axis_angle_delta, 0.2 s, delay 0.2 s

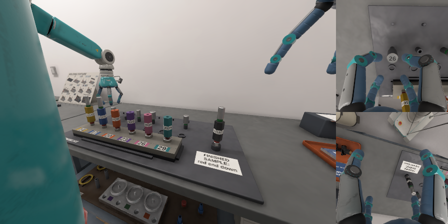R 417 45 1094, 0 0 -100, 0 100 0, 126, tips 0 -73 123, 72 0 123, 0 72 123, -72 0 123. L 281 711 952, -1 -1 -100, 97 -26 0, 54, tips 0 34 123, 33 0 123, 0 -34 123, -33 0 123. Base. Head 50 18. Camera 137 72 1079, 61 73 -30, 77 -64 0

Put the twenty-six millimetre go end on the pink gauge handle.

right position: 0.0 0.0 0.0
left position: 0.6 0.6 -0.8; rotation: 0.37 -0.87 -0.32 1.1; gripper: 5.4; thumb: 0.0 -0.1 0.0; index: 0.0 0.0 0.0; middle: 0.0 0.0 0.0; ring: 0.0 0.0 0.0
